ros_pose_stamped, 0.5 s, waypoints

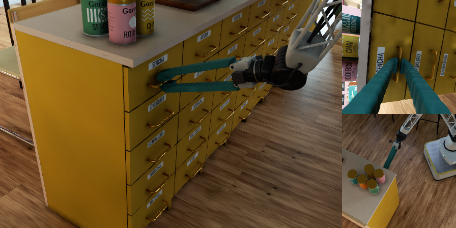R 956 236 41, 66 65 -37, -26 -27 -93, 6. Camera -87 478 575, 83 -21 -53, -22 -98 4
pose: {position: {x: 0.9562, y: 0.2358, z: 0.0406}, orientation: {x: -0.766, y: 0.317, z: -0.215, w: 0.516}}
gripper: {position: 0.0060}

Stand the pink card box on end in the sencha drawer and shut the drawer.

pose: {position: {x: 0.8152, y: 0.0942, z: 0.0424}, orientation: {x: -0.765, y: 0.319, z: -0.215, w: 0.518}}
gripper: {position: 0.0005}
